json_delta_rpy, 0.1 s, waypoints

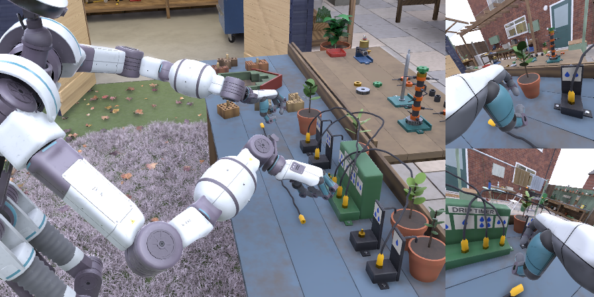R 872 -104 95, 43 9 -90, 73 -62 29, 14, tips 24 34 133, 26 82 135, 9 55 92. L 867 477 99, 44 -6 -90, -71 -63 -31, 14, tips 24 -34 133, 26 -82 135, 9 -54 93. Base. Camera 468 -1301 954, 8 87 -48, 99 -11 -4

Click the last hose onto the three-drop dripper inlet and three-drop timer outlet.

{"right": {"position": {"x": -19.9, "y": 2.3, "z": 15.0}, "rotation": {"roll": -10.9, "pitch": 8.8, "yaw": 6.6}, "thumb": {"thumb_x": -0.1, "thumb_y": 0.1, "thumb_z": 0.0}, "index": {"index_x": 0.0, "index_y": -0.2, "index_z": -0.1}, "middle": {"middle_x": 0.0, "middle_y": 0.0, "middle_z": 0.1}}, "left": {"position": {"x": -16.5, "y": 32.1, "z": 10.0}, "rotation": {"roll": 11.1, "pitch": 9.9, "yaw": -7.0}, "thumb": {"thumb_x": -0.1, "thumb_y": 0.6, "thumb_z": 0.0}, "index": {"index_x": 0.2, "index_y": -0.8, "index_z": 0.1}, "middle": {"middle_x": 0.0, "middle_y": 0.0, "middle_z": 0.1}}, "base": {"forward": -0.1, "left": 0.0, "turn_left": 0.0}}
